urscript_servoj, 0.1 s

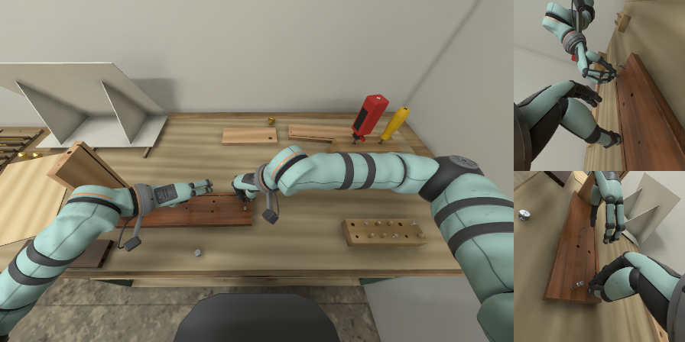R joints 75 42 -67 123 73 -74 59, 403 32 55, 2 3 -100, 50 87 4, 0, tips 13 33 104, 18 42 105, 4 46 105. L joints 12 51 -8 141 77 -63 -11, 405 158 74, 50 -18 -85, -26 90 -35, 61, tips 13 -2 104, 18 -76 105, 4 -76 105. Torso joints 206. Base. Head 0 42. Camera 164 1 480, 62 0 -79, 0 -100 0
servoj([1.3085, 0.7283, -1.1636, 2.1458, 1.2785, -1.2995, 1.0296]) # right
rq_move(255) # right
set_thumb([0.013, 0.033, 0.104]) # right
set_index([0.018, 0.042, 0.105]) # right
set_middle([0.004, 0.046, 0.105]) # right
servoj([0.2069, 0.8953, -0.1417, 2.4573, 1.3401, -1.0931, -0.1896]) # left
rq_move(61) # left
set_thumb([0.013, -0.002, 0.104]) # left
set_index([0.018, -0.076, 0.105]) # left
set_middle([0.004, -0.076, 0.105]) # left
set_torso([0.206])
set_base([0.000, 0.000, 0.0000])
set_head([-0.0014, 0.7325])

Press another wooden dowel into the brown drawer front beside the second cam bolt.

servoj([1.3072, 0.7268, -1.1645, 2.1441, 1.2769, -1.2984, 1.0283]) # right
set_thumb([0.013, 0.032, 0.104]) # right
set_index([0.018, 0.043, 0.105]) # right
set_middle([0.004, 0.047, 0.105]) # right
set_index([0.017, -0.076, 0.105]) # left
set_middle([0.004, -0.076, 0.106]) # left
set_base([0.000, 0.000, 0.0003])
